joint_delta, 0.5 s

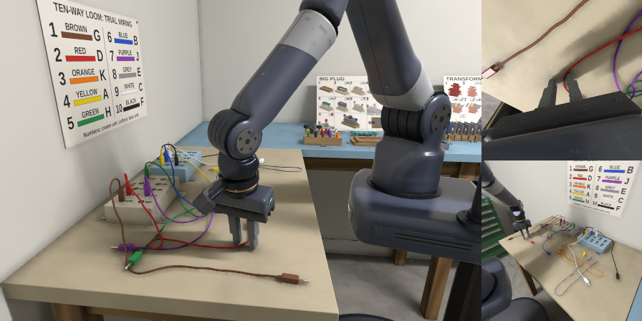R joints -47 46 90 -8 52 -32, 362 294 17, -2 -18 -98, 100 -9 0, 24. Torso joints 534. Base. Camera 193 771 349, 33 -89 -32, -94 -35 -1

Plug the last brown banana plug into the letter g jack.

R494533392559686622500 B500500500
